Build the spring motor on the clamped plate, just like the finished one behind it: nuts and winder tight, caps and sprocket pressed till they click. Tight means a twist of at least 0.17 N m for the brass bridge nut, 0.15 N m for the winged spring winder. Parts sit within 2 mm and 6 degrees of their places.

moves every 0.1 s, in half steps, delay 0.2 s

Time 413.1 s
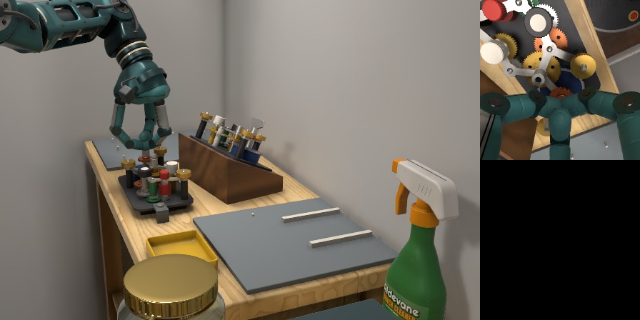C519 R462572484500600501420500560000t500496637i507504637m503498622e416509436

R496508502499540502500t500517483
R496508502499540502500
R499508502499532502500i476486475m502499502
hold
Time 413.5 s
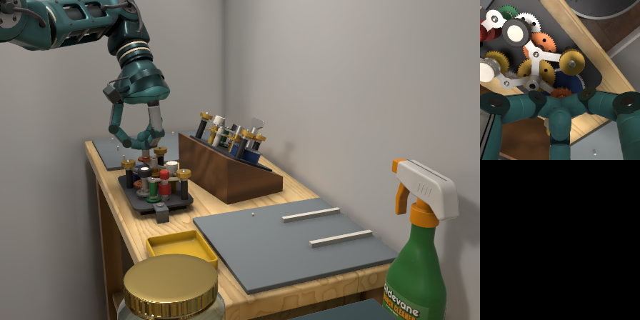C519 R461572484500600501438500579000t500496637i506504637m504498622e418508440

hold
R502500501500500500500
Rt500516483
R501502503t500514485i478488478m500500504
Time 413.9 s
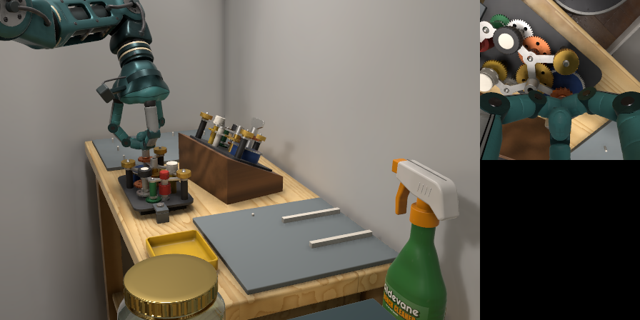C519 R461572484500600501446500584000t500496637i506504637m504498622e419508442

R501502503t500513486i480488479
Rt500514484i479488477m500500503
Rt500514483i479488475m501499502
Rt500511486i482490480m499501504
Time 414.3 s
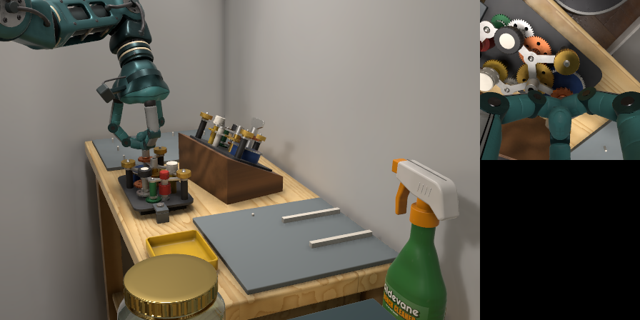C519 R461572483500600501446500584000t500496637i506504637m504497622e419508441

Rt500507489i486492484m496502507
Rt500495496i498499493m489507511
Rt500483501i512507499m481511514
Rt500480502i517510501m479512515
Rt500485502m476514516
Rt500494500i510506502m477513514
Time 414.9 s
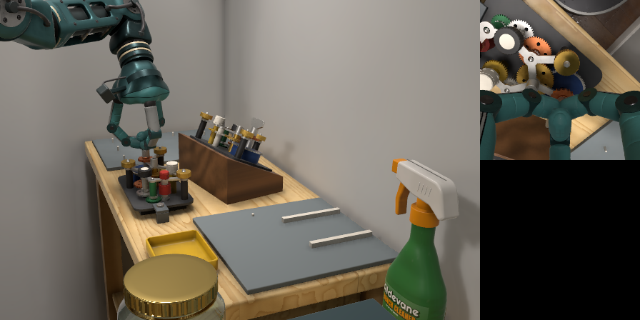C519 R461572483500600501446500584000t500489635i508505635m502499621e419508441

Rt500500499i503502501m477513514
Rt500502499i499499500m477513514
Rt500502500i497498500m476514514
Rt500502500i497498500m476514515
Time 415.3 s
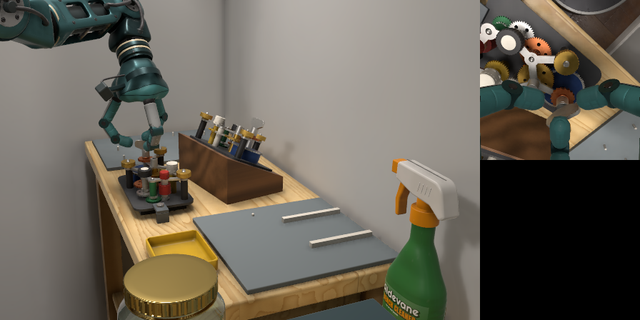C519 R461571483501600501446499584025t500475636i523513636m490506629e419508441

Rm475514515
Rt500501500i498499500m475515516
Rt500501500m474515516
Rm473516516
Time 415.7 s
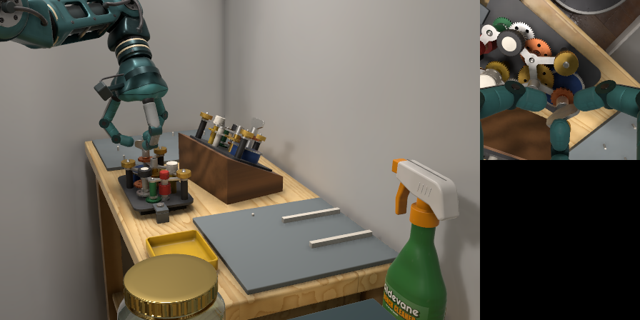C519 R461571483501600501446499584024t500478636i520511636m486508630e418508441

Rt500501500
Rt500501500i499499500
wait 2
R505508510i501500500m472516514
R505502510m471517514
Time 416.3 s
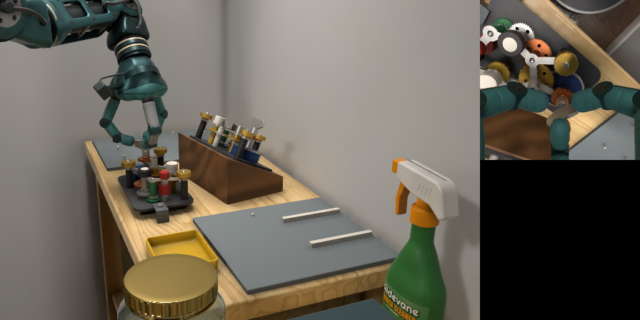C519 R461570483501600502447499584022t500479636i518510636m486508632e418508440

R505498508t500499500m474515512
R503494507m482510508
R501488503m513493495
Rm521488492
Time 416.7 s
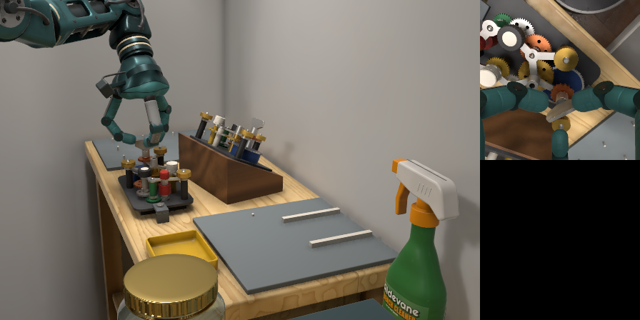C519 R461570484500600501446500584043t500479636i519511637m460523646e418508441

Rm519489492
hold
Rm505497497
R502502501500498500500i498499500m504498499
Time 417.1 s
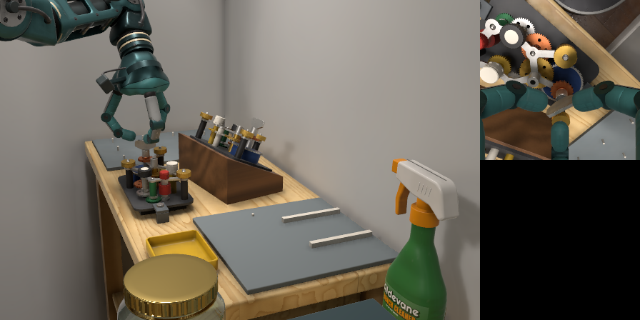C519 R461568484500600501446500584029t500478636i519511636m478512638e419508441

R501500498500488500500t500498500i499499500m502499499
R499500497500478500500t500503498i493496496m507496496
R500498500500470500500t500501500i499499500m501499500
R502498501500468500500t500503499i496498498m504498498
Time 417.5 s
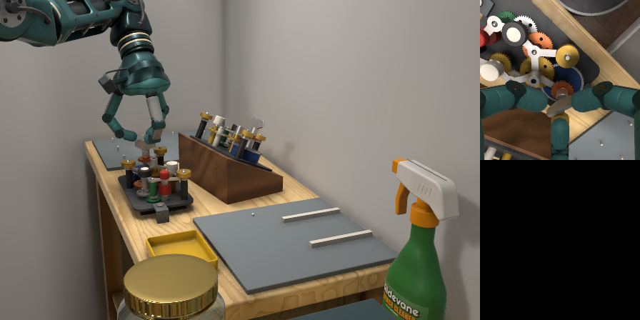C519 R462569484500600500442500581026t500478636i518510636m482510636e418508441

R502500501500468500500t500507497i492495495m509495495
R502500501500468500500t500500501i500500501m500500501
R499500502500466500500t500500502i503502503m496502503
R500500500500468500500t500497503m493504504
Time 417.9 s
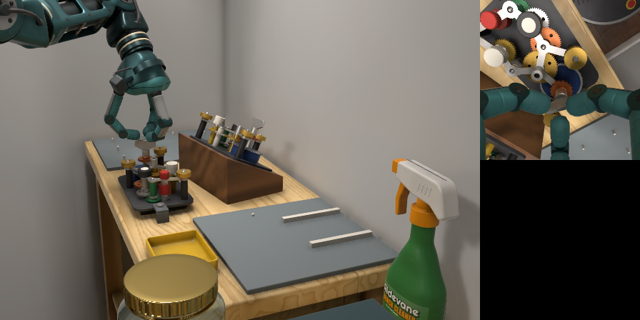C519 R462568484500600500425500566012t500483634i511507633m489506633e417509438

R500500500500470500500i504502502
R502498501500474500500
R500500500500484500500
hold
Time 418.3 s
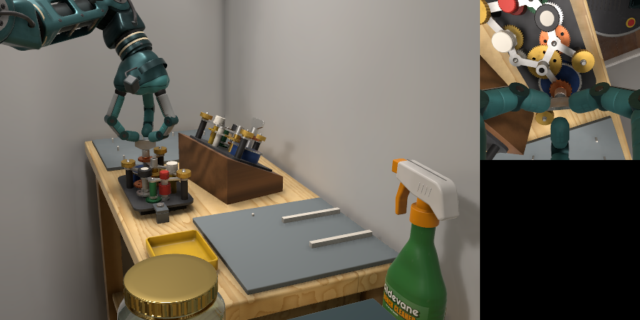C519 R462568484500600500412500548021t500481637i516509637m483510636e415509435

hold
R500500500500500500500
Rt500499500i501501500m499501500
R500510500
R500520500
R500524500t500499500
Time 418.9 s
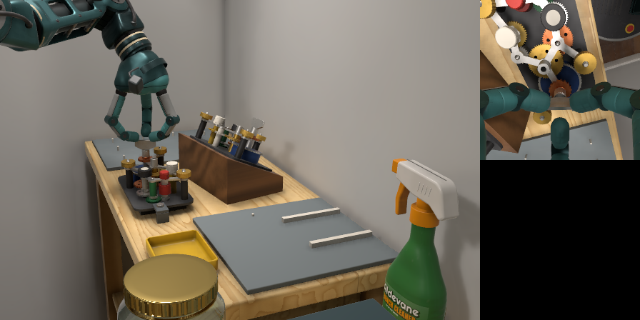C519 R462568484500600500410500543022t500481637i517510637m483510637e414509434

R500522500
R500514500
hold
hold
